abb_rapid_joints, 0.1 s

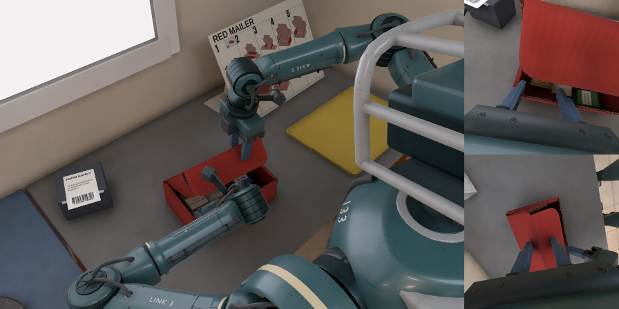R joints 113 15 -107 89 -72 80 -16, 475 -26 180, 9 -2 -100, -99 8 -9, 37. L joints 70 36 -87 131 30 -94 88, 435 89 82, 67 -2 -74, -5 -100 -1, 62. Torso joints 298. Base. Camera -74 416 836, 57 -44 -69, -61 -79 -1
T_ROB_R: MoveAbsJ [113.4,15.2,-107.0,89.1,-72.1,80.0,-16.0], vmax, fine, tool0;
T_ROB_R: g_MoveTo 37.2;
T_ROB_L: MoveAbsJ [70.0,35.9,-87.3,130.7,29.7,-93.9,87.9], vmax, fine, tool0;
T_ROB_L: g_MoveTo 62.3;
Set_torso [297.9];
Set_base [0.0,0.0,0.0];

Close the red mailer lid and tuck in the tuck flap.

T_ROB_R: MoveAbsJ [113.3,15.1,-107.1,89.0,-72.2,79.9,-15.9], vmax, fine, tool0;
T_ROB_R: g_MoveTo 36.6;
T_ROB_L: MoveAbsJ [69.7,35.8,-87.5,129.6,29.2,-92.9,87.5], vmax, fine, tool0;
T_ROB_L: g_MoveTo 67.3;
Set_base [-0.1,0.0,0.0];
